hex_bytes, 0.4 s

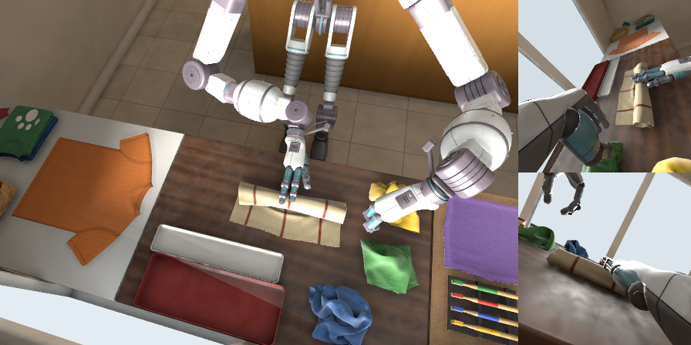R 61 1050 468, -3 84 -54, -29 -52 -80, 35, tips 73 128 92, 37 177 119, 6 190 126. L 279 869 286, 1 100 0, 94 -1 35, 30, tips 22 -33 153, 30 -84 155, 6 -83 155. Base. Camera 1812, -6 89 45, 100 7 0

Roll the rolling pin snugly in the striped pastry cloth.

7EA7AA849800800800B3980E7FA800800800800800800800800800800800800800BE7800800800800800800800800800800800800
